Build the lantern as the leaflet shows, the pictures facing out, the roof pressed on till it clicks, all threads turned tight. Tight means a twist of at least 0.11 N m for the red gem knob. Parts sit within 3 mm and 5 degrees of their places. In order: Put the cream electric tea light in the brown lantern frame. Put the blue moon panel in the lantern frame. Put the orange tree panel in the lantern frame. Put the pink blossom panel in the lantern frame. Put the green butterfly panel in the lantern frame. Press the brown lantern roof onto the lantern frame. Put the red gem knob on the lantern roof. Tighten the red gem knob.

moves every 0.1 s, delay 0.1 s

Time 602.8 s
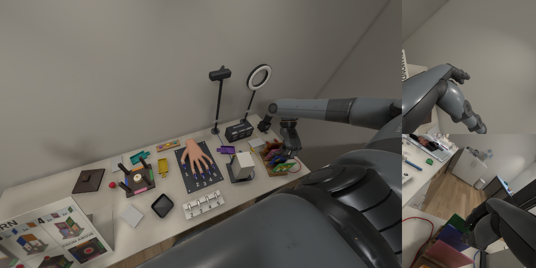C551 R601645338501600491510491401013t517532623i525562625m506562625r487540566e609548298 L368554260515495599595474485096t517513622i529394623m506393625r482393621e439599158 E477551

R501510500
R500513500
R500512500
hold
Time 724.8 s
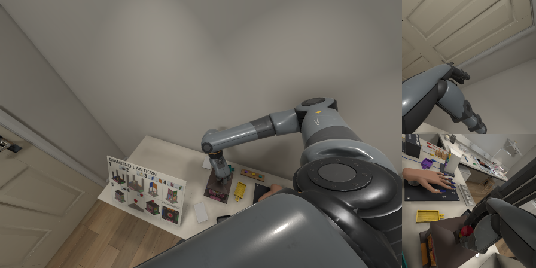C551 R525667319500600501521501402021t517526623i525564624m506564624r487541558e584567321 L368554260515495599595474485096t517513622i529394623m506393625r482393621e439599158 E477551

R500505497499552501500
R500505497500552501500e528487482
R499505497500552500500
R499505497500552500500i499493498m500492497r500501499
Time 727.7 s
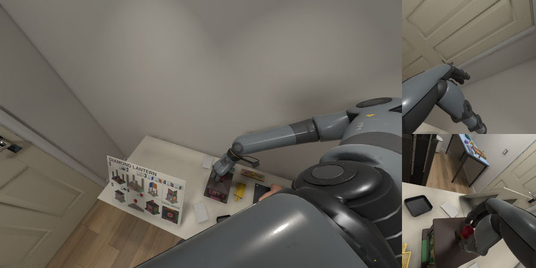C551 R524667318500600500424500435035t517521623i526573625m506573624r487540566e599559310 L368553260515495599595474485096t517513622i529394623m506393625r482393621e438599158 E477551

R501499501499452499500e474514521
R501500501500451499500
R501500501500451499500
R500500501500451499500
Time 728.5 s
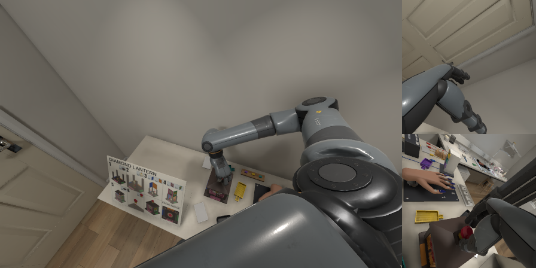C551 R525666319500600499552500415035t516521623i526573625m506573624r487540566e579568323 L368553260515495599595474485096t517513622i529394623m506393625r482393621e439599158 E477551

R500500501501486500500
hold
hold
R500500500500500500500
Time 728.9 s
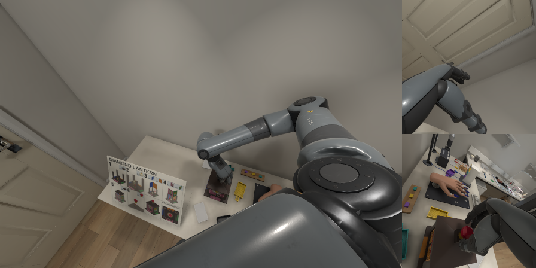C551 R525666319500600500567500426035t516521623i526573625m506573624r487540566e577569324 L368553260515495599595474485096t517513622i529394623m506393625r482393621e438599158 E477551

hold
Rt500502500i500498500m500498500
Rt500504500i500495500m500496500
Rt500504500
Rt500504500i500495500m500496500
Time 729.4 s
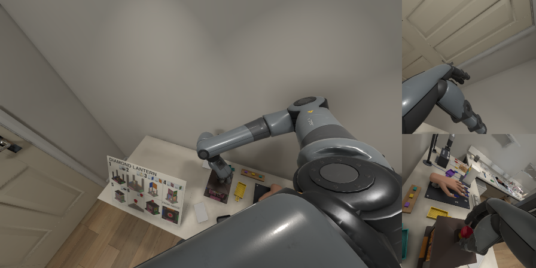C551 R525666319500600500567500426029t517523623i526569625m506569624r487540566e577569324 L368553260515495599595474485096t517513622i529394623m506393625r482393621e439599158 E477551

Rt500499500i500495500m500496500
Ri500495500m500496500
Ri500495500m500496500
Rt500501500i500499500m500501500
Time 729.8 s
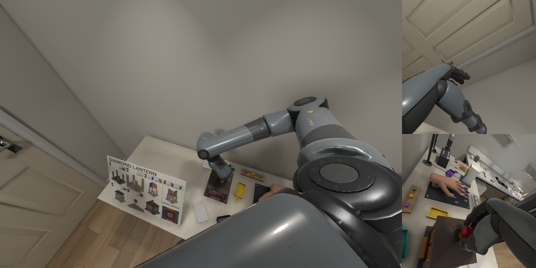C551 R525666319500600500567500426026t516522623i525564625m506565624r487540566e577569324 L368553260515495599595474485096t517513622i529394623m506393625r482393621e439599158 E477551

Rt501509499i500496499m500498499r500500499
Rt502517496i499493497m500494497r500500497
R500501500500501500500t502521495i499490497m500491497
R500502500500508500500i499490497r500500497
R500503499500518500500t502520495i499488497m500491497r500500497
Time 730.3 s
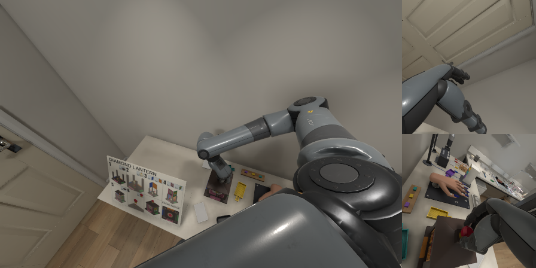C551 R525666319500600500566500424022t517526623i525564624m506565624r487540564e578569323 L368553260515495599595474485096t517513622i529394623m506393625r482393621e439599158 E477551

R500504499500531500500
R500505499500542500500r500500497e517496492
R499505499500547500500
R499505499500548500500r500501497
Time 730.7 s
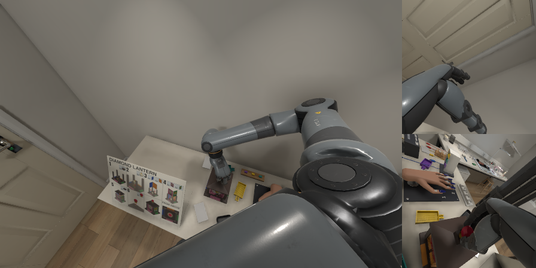C551 R525667319500600500522500402022t516526623i525563625m506564624r487540560e585567321 L368553260515495599595474485096t517513622i529394623m506393625r482393621e438599159 E477551

R499505499500548501500
R499505499500548501500
R499505499500548500500r500501499e524486483
R498505499500548500500 L499500501
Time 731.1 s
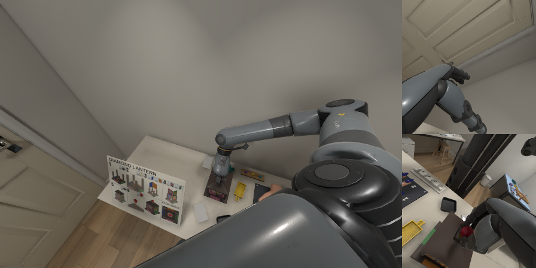C551 R524666319500600500453500412021t516525623i525563625m506564623r487541558e596562313 L368553260515495599595474485096t517513622i529394623m506393625r482393621e438599159 E477551

R499505500500548500500
R499505500500547500500
R500506500501539501500
R500505500501528501500
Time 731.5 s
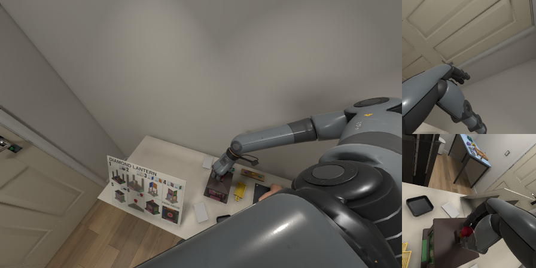C551 R524667319501600500408501461021t516525623i525563625m506564623r487542557e604555306 L368553260515495599595474485096t517513622i529394623m506393625r482393621e438599159 E477551

R500505500500514501500
R500505500499505500500
hold
hold
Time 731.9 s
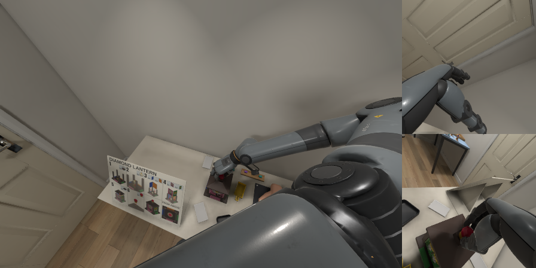C551 R524666319500600500402500479021t516525623i525562625m506564623r487542557e605555304 L368553260515495599595474485096t517513622i529394623m506393625r482393621e438599159 E477551

Rt503516496i499493498m500494499r500501499
Rt501506499i500498499m500498499r500501500
Rt500499500i500501500m500501500r500499500
Rt500499500r500499501
Rt500499500i500502500m500502500
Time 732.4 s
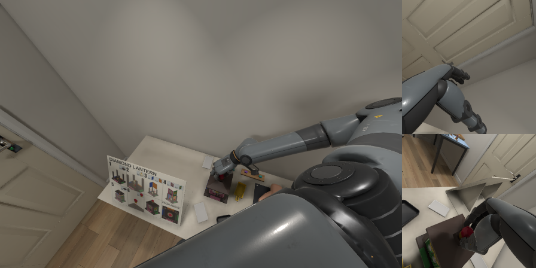C551 R524667319500600500402500479024t516523624i525563625m506565623r487542557e605555304 L368553260515495599595474485096t517513622i529394623m506393625r482393621e438599159 E477551

Rt500498500i500503500m500503500
Rt500495500i501508500m500506500r500500501
Rt501496500i501509500m500506501r500499505
R500500500t501499500i501506500r500499505
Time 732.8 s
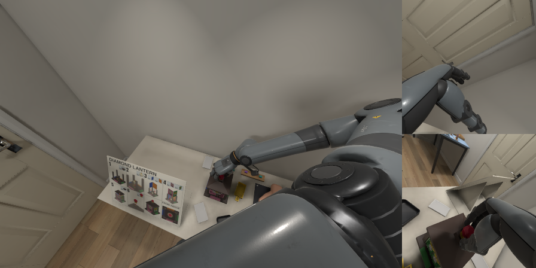C551 R524668319500600500402500479033t516520624i526569625m506569624r487542558e605555304 L368553260515495599595474485096t517513622i529394623m506393625r482393621e438599158 E477551

Rt501501500m500502501r500499506
R500500500500498500500r500500505
R500499500500491500500t500501500m500501500
R501498500500482500500r500500502
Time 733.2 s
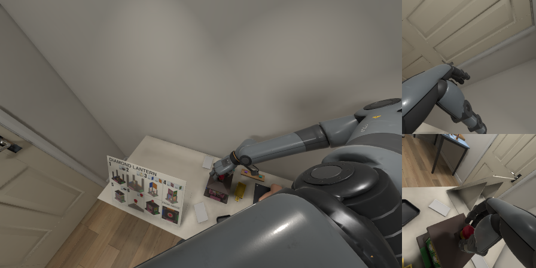C551 R524668318501600500403501477036t517520624i526573625m506572625r487540565e604555305 L368553260515495599595474485096t517513622i529394623m506393625r482393621e438599158 E477551

R500497500500467500500
R500497500499453500500e482511519
R500497501499446500500
R500499501499443500500
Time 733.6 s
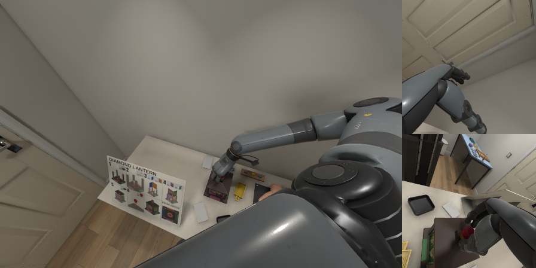C551 R524667319500600501429500429036t517520624i526573625m506573624r487540567e597560312 L368553260515495599595474485096t517513622i529394623m506393625r482393621e438599158 E477551

R500500501499443499500
R501500501500443499500e467514522
R501499502500442499500
R500500502500443499500
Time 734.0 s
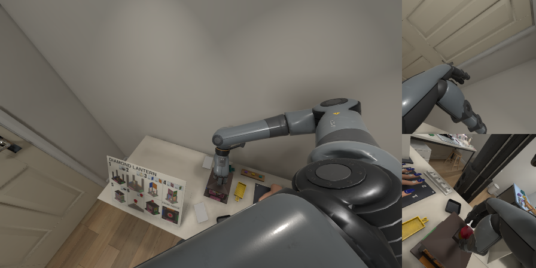C551 R525666319499600500506500400036t516520624i526573625m506573624r487540567e585566320 L368553260515495599595474485096t517513622i529394623m506393625r482393621e438599158 E477551

R500500502500443499500
R500500502500444499500e474504512
R500500501501455499500
R500500501501469500500
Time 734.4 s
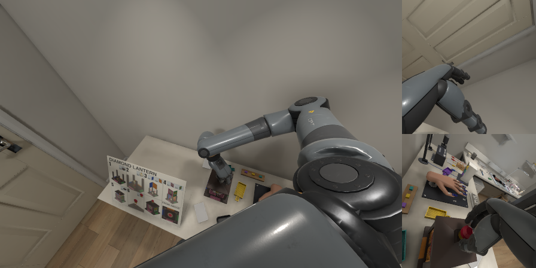C551 R525666319499600499577500436036t516520624i526573625m506573624r487540567e575568325 L368553260515495599595474485096t517513622i529394623m506393625r482393621e439599158 E477551

R500500500501484500500
hold
hold
hold
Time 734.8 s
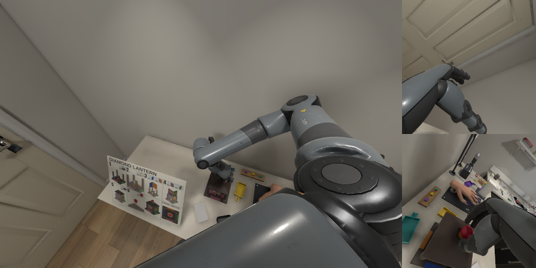C551 R525666319500600500588500453036t516520624i526573625m506573624r487540567e573569326 L368553260515495599595474485096t517513622i529394623m506393625r482393621e438599158 E477551

Rt500502500i500498500m500498500
Rt500505500i500495500m500495500
hold
Rt500505500i500495500m500495500
Rt500504500i500495500m500495500
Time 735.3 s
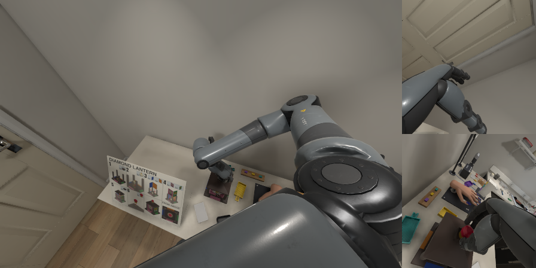C551 R525666319500600500588501453028t517524624i525569625m506569624r487540567e573569326 L368553260515495599595474485096t517513622i529394623m506393625r482393621e439599158 E477551

Rt500499500i500495500m500495500
Ri500495500m500500499
Rt501508498i500497499m500497498r500500499
Rt502517496i500495498m500494498r500500497
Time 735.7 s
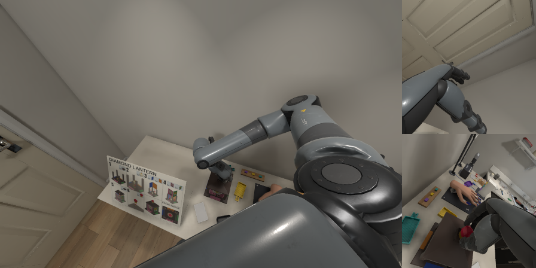C551 R525666319500600500588500453025t516524624i525565625m506566624r487540567e573569326 L368553260515495599595474485096t517513622i529394623m506393625r482393621e438599158 E477551

Rt502518496i500495498m500493498
Rt501515496m500494498r500500497
R501501499500507500500i499493498r500500497
R501503499500517500500m500493498r500500497
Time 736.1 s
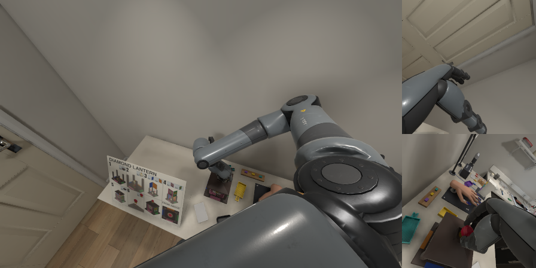C551 R525666319500600500588500452022t517527623i525565624m506566624r487540563e574569325 L368553260515495599595474485096t517513622i529394623m506393625r482393621e439599158 E477551

R501504499500531500500t502516496m500492498r500500497 L501500500
R501505498500543500500t502518495i499492497m500491497r500500497
R501505498500550500500t502520495i499491498e520497491
R501505498500552500500t502520494m500491497r500501498e523495489
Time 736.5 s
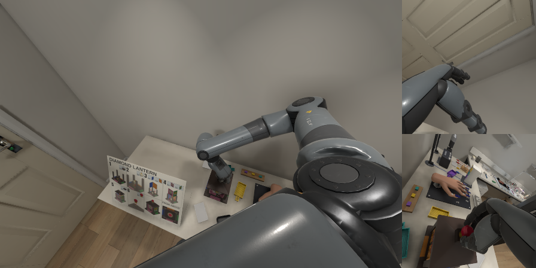C551 R525667320500600501554501416022t517527623i525565624m506565624r487540559e580568323 L368554260515495599595474485096t517513622i529394623m506393625r482393621e439599159 E477551

R500505498500552501500i499491498r500501498e526494486
R500505498500550501500e527494484
R500505498499541500500e522495486
R500505498499529500500r500501499e515495490
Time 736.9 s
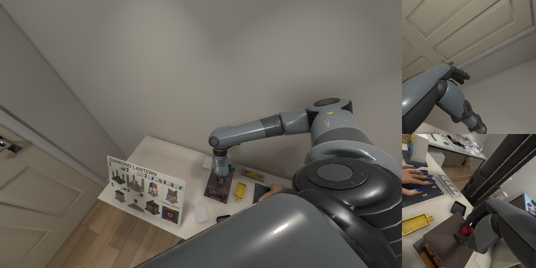C551 R525667319500600501484501401021t516527623i525564624m506565624r487541557e590565317 L368554260515495599595474485096t517513622i529394623m506393625r482393621e438599159 E477551

R500505499500516500500
R500504499500506500500
hold
hold
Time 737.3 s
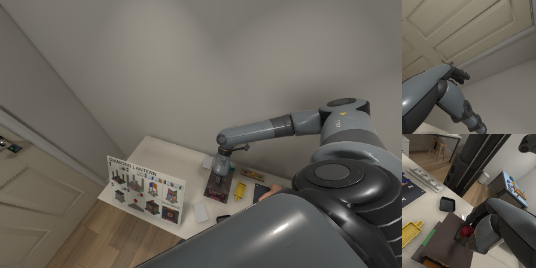C551 R525667319500600501465501407021t514526623i525563624m506565624r486542556e593563316 L368554260515495599595474485096t517513622i529394623m506393625r482393621e439599159 E477551

R499505499500508500500
R499505499500516500500t506521494
R499505499500518500500
R499505499500516500500
